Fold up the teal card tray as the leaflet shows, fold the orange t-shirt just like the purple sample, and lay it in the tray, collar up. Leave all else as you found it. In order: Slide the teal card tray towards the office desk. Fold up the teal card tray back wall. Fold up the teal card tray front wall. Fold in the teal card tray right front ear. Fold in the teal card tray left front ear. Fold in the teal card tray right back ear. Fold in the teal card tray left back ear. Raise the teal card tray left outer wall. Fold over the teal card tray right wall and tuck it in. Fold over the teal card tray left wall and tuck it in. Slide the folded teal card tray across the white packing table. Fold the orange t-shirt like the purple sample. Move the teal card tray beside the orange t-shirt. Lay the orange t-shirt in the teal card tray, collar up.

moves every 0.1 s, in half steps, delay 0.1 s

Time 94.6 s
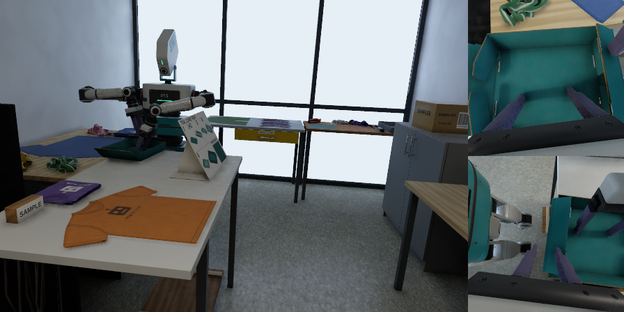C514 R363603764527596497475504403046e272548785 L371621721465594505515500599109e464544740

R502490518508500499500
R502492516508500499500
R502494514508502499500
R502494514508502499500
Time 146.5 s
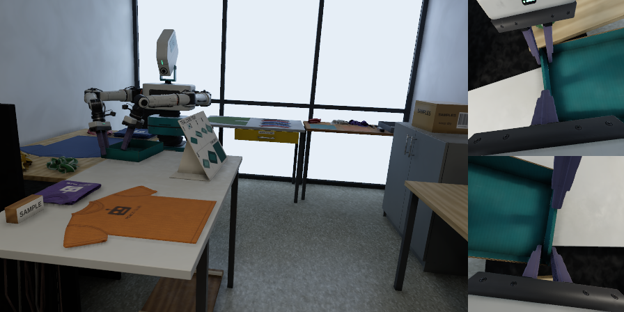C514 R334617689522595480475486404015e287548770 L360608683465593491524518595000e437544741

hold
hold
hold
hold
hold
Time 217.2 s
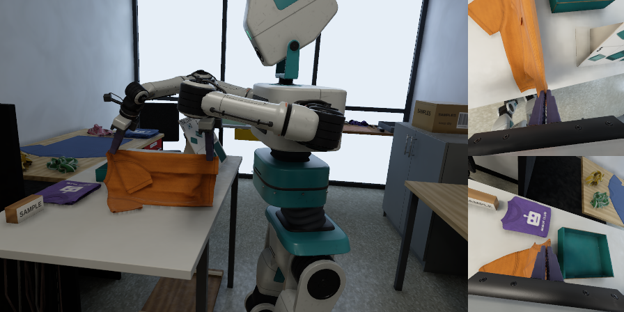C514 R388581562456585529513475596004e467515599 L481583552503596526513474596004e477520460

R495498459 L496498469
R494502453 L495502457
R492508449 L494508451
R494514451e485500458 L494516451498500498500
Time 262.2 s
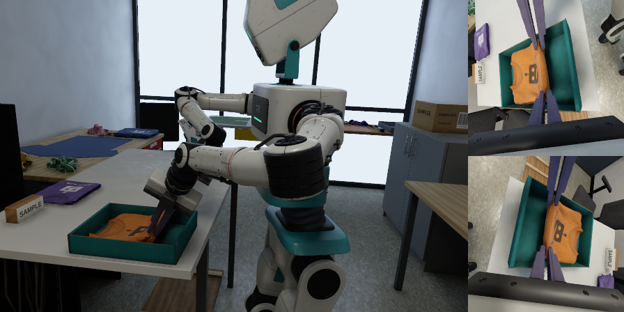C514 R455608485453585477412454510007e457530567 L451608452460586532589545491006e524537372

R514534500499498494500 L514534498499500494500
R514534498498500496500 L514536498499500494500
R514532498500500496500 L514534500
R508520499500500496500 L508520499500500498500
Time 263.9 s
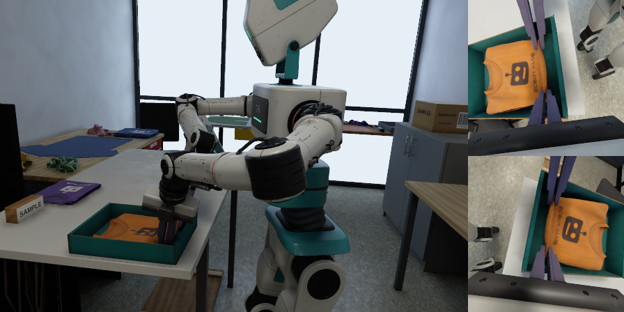C514 R461618485475593475403477511007e457537572 L458618452481594530597523490006e517539375

hold
hold
L500500500
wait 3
R500498500500500500516 L500500500500500500517
R500496500 L498498500
R500494500 L498494500
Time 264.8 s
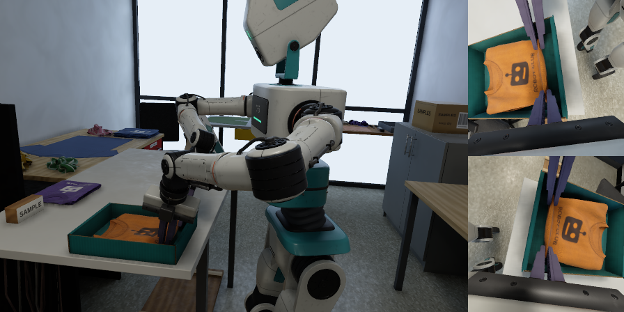C514 R461617485475593474403477510007e457537573 L458618452481593530597523490006e517539375

R498494500e500490496 L500492500
R498492500500500498500 L500490502498500498500
R500488500500500496500 L500488502498500496500
R502478500499500494500 L500480500501500494500
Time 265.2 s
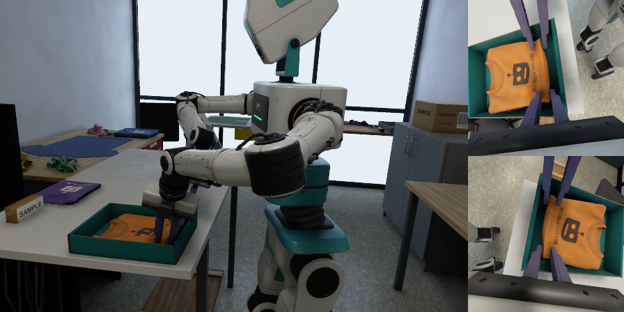C514 R461616485476594475403478510023e457535573 L458616452482594529597522490023e517538375

R502468500 L500468498501500494500
R500460500500500496500 L500460500498500496500
R496454502500500496500 L496454503498500496500
R483450506 L483450506
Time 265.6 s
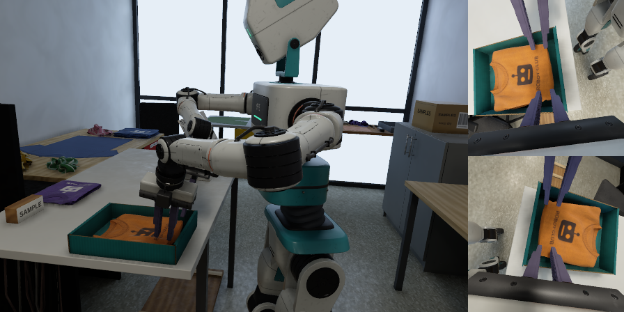C514 R461608485479594474402481511023e458532574 L458608452486595529598518490023e516535376

R475450507 L473450505
R481470504 L481470504
L494490501
R498500500
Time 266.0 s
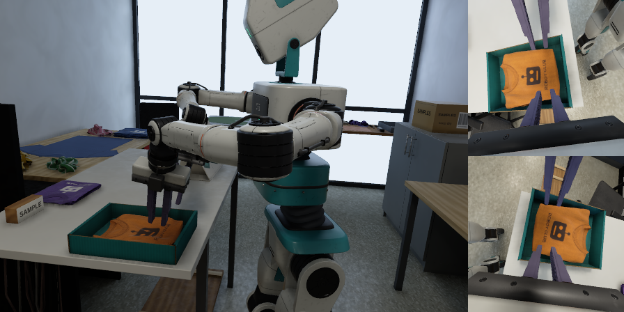C514 R458600487480594474402482510023e458527577 L454600453487595529598517490023e513532377

hold
hold
L500502500
hold
L500502500
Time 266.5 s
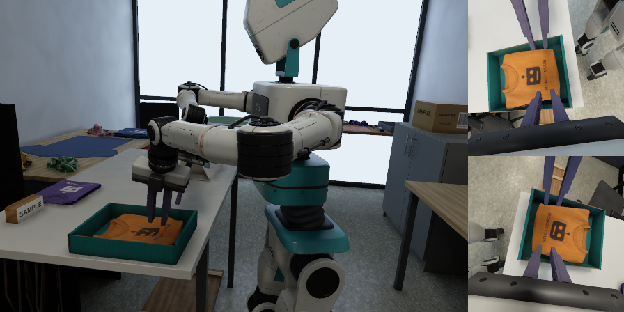C514 R457600486479594474402482511023e458527577 L454600453487595529598517490023e513532377

hold
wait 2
R475502509505502495519
R449504518509502489500
R439506521512504487500
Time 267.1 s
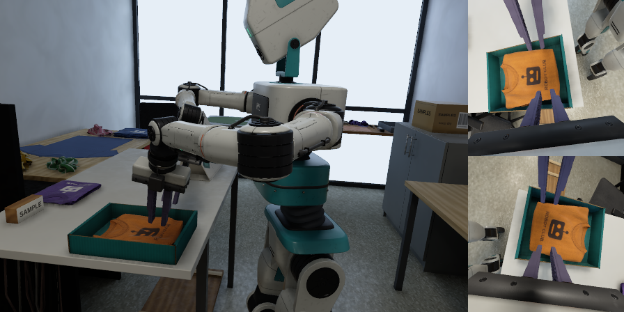C514 R454600488482596477402484511023e458527577 L454600453486595529598517490023e513532377

R439506521511504489500
R441506519511502489500 L500500498
R443508519511502491500
R443514517511502491500
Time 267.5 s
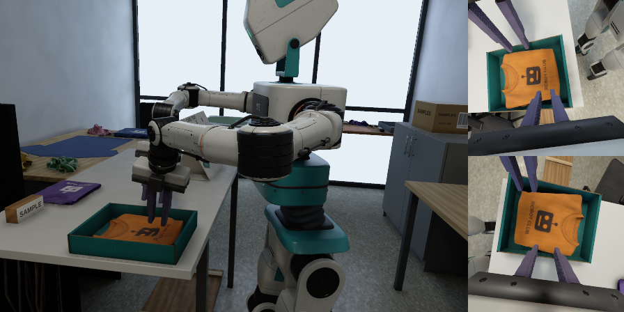C514 R440602492490599486401492512042e458527576 L454600453486595529598517490023e513532377

R443516519511502491500
R443520519511502491500
R450520516511502491500
R471514511
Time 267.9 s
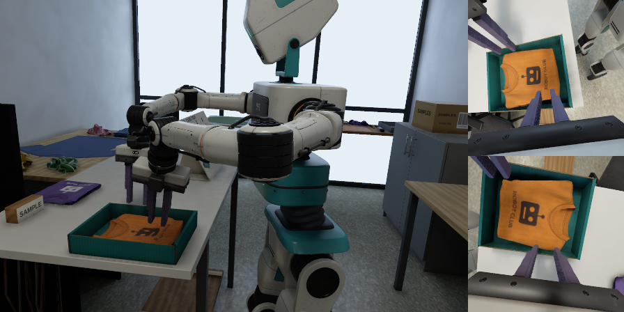C514 R428606496498600494401499513042e457529571 L454600453486595529598517490023e513532377

hold
R498500502
hold
R498502500
R500518500
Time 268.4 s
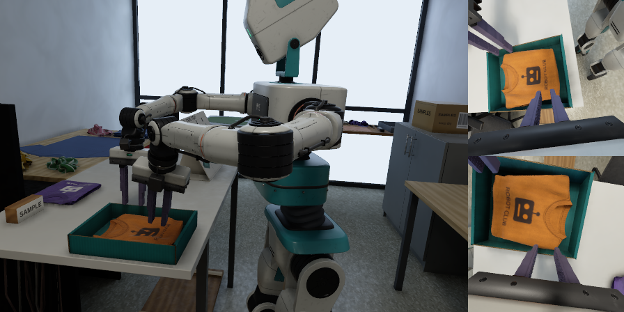C514 R425607497499600496401500513042e457530568 L454600453486595529598517490023e513532377

R502536500
R502544498
R500542498
R500534500
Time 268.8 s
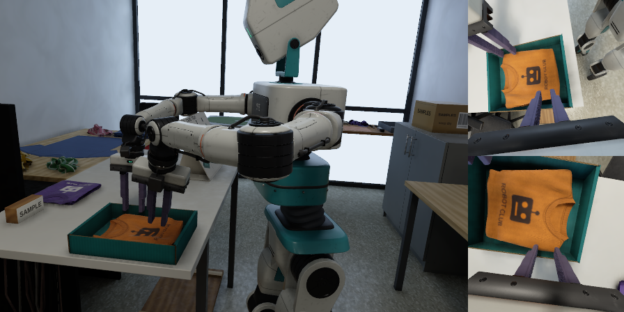C514 R426613497499600496401499513042e457534567 L454600453487595529598517490023e513532377

R500528500
R500522500
R500516500
R500510500
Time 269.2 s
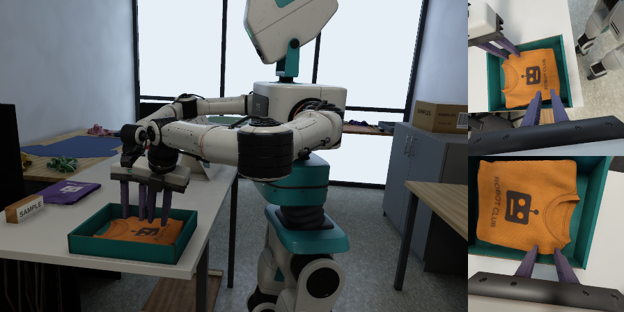C514 R425620497499600496401499513041e457537567 L454600453486595529598517490023e513532377

R500510500
hold
hold
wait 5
R500506500502500500490
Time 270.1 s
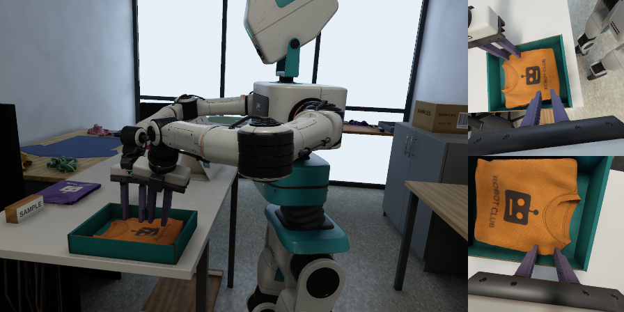C514 R425621497499600496401499513041e457538566 L454600453486595529598517490023e513532377

R500506500502500500490
R500506500500500500490
hold
R500506502500500500490
